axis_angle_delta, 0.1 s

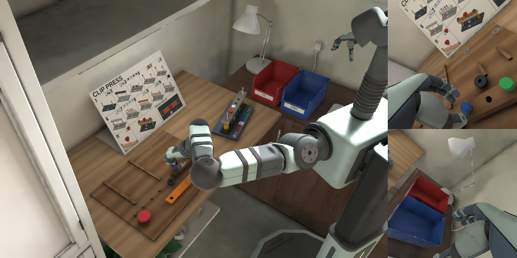R 428 -348 318, 0 0 -100, 100 0 0, 81, tips 13 -10 103, 18 89 104, 3 90 105, -11 90 102. L 413 462 72, 0 0 -100, -75 -67 0, 27, tips 13 -19 104, 20 -59 105, 5 -59 106, -8 -34 56. Base. Camera -394 822 1091, 64 -35 -69, -48 -88 0

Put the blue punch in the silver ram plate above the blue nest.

right position: 0.0 0.0 0.0; rotation: 0.52 0.86 0.01 0.1
left position: 0.0 0.0 -0.6; rotation: 0.04 0.07 -1.00 0.5; gripper: 2.7; thumb: 0.0 0.0 0.0; index: 0.0 0.0 0.0; middle: 0.0 0.1 -0.1; ring: 0.0 0.0 -0.1
base: 0.0 0.0 0.0
